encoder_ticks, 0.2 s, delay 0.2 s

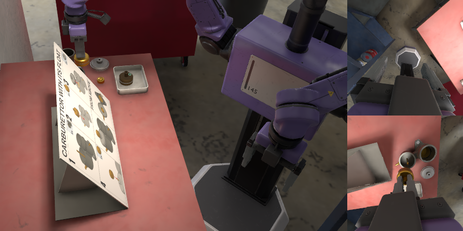R joints 151 6 -57 94 45 -79 0, 371 -580 152, 0 1 -100, -66 -75 0, 13. L joints 164 11 28 93 10 -93 57, 471 135 247, 0 0 -100, 0 -100 0, 94. Torso joints 673. Base. Camera 1045 213 947, -59 -36 -72, -60 80 10
3768,2116,1402,3119,2560,1150,2043,13,3912,2178,2372,3107,2163,985,2698,94,673,0,0,2048

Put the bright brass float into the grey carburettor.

3735,2169,1404,3048,2560,1146,2065,9,3913,2178,2372,3107,2164,984,2699,94,673,0,0,2048
